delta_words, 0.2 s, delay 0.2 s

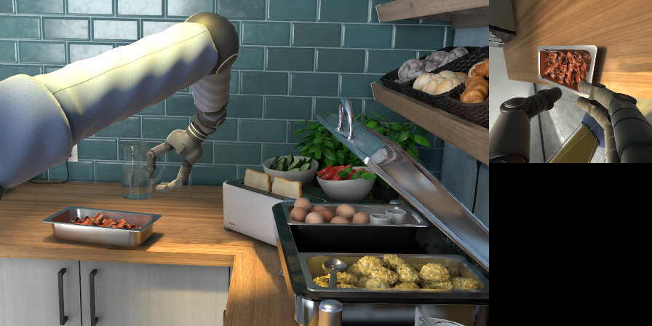R -244 410 1679, -61 78 16, 76 63 -15, 27, tips 0 -27 176, 15 23 178, -15 23 178. Camera 612, 1 21 98, 100 -2 0

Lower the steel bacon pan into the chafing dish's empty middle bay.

R left 7 down 65 away 23 tipnear 2 cw 1 tipright 1 open 1t500501500i500502500m500502500
